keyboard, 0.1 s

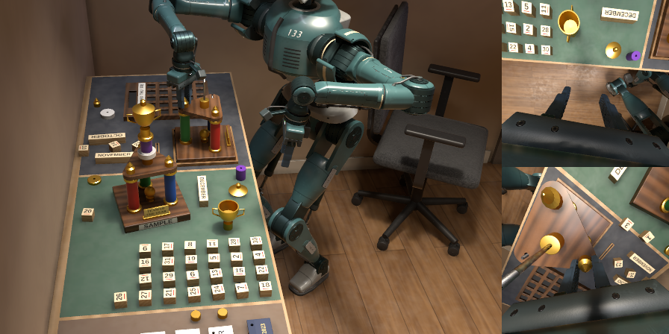R -170 1021 1685, 0 100 0, -55 0 -83, 24. L 135 996 1376, -14 99 0, 2 1 100, 54. Base. Camera 1202, 2 60 80, 100 -4 0

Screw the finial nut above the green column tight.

R> q7 z15
